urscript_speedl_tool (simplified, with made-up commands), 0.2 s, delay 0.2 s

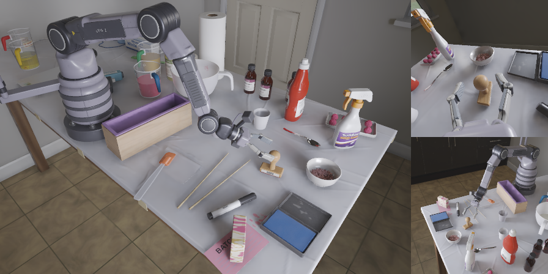R 186 540 648, 90 43 -10, -11 1 -99, 64. Camera 633, 0 61 79, 100 0 0

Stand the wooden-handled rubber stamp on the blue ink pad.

speedl(in_tool([-0.025, 0.002, 0.046, -0.01, 0.02, -0.02]), a=5)
rq_move(78)
